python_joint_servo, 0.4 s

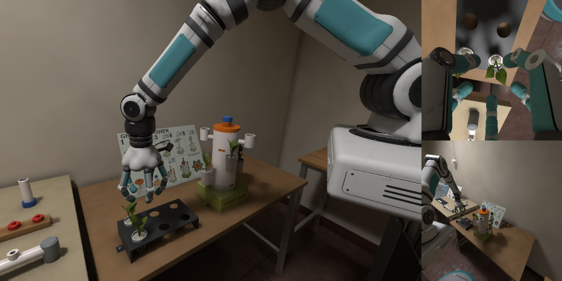R joints -23 49 89 -1 41 -95, 610 229 929, 1 0 -100, -47 88 -1, 60, tips 0 -38 147, 36 -12 147, 22 30 147, -22 31 147, -36 -12 146. Torso joints 792. Base. Camera 199 564 1254, 47 -83 -30, -86 -51 5
arm.servo_j([-0.396, 0.863, 1.552, -0.011, 0.717, -1.655])
arm.gripper.move(0.060)
arm.move_thumb(0.000, -0.038, 0.147)
arm.move_index(0.036, -0.012, 0.147)
arm.move_middle(0.022, 0.030, 0.147)
arm.move_ring(-0.022, 0.031, 0.147)
arm.move_little(-0.036, -0.012, 0.146)
torso.move(0.792)
base.move(0.000, 0.000, 0.000)

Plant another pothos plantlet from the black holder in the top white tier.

arm.servo_j([-0.449, 0.953, 1.486, -0.009, 0.698, -1.637])
arm.move_middle(0.022, 0.031, 0.147)
